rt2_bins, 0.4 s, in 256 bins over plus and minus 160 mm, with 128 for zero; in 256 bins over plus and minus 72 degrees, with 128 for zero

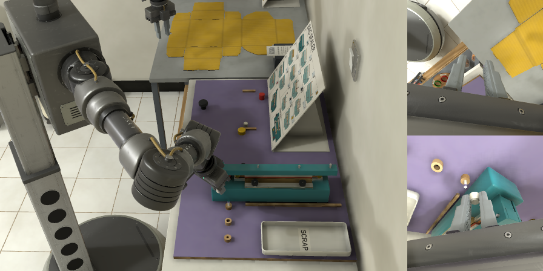R 321 -435 901, 34 10 -94, -28 96 0, 15. L 509 341 985, 0 0 -100, 99 11 0, 28. Base. Camera -142 -1332 1973, 33 68 -65, 88 -47 -6

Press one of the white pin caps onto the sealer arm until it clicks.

0 193 119 169 128 128 161 254 128 128 128 128 128 128 189 128 128 128
